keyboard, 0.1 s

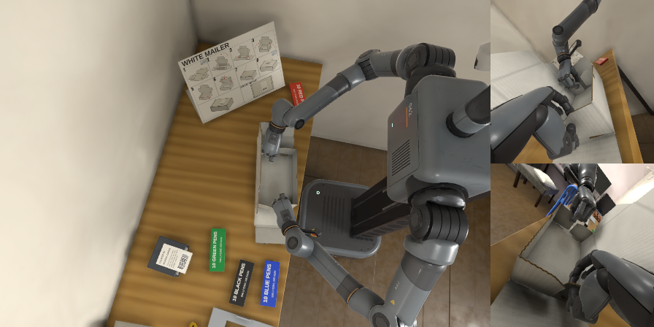R 95 1272 488, -14 99 3, -30 -1 -95, 0, tips 16 36 106, 24 50 109, 6 46 60, -14 43 56. L 128 1260 270, -17 91 37, 27 40 -87, 0, tips 17 -37 107, 24 -53 109, 6 -45 63, -14 -43 56. Base. Camera 1309, -1 94 33, 100 1 0

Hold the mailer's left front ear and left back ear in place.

L> f3 l1
